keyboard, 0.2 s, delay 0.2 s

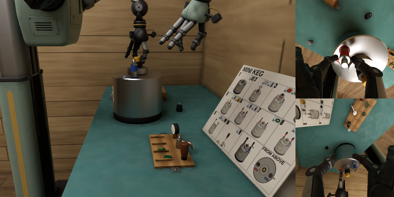R 136 47 809, -19 95 25, -81 0 -59, 39, tips 0 -29 145, 23 102 129, 0 27 147, -23 100 131. L -36 130 1146, 0 100 0, 55 0 -83, 33, tips 0 26 145, 23 -102 129, 0 -25 146, -23 -99 132. Base. Camera 388, 0 28 96, 100 0 0

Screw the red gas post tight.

R> x1 L> q21 ring 0 -1 -1
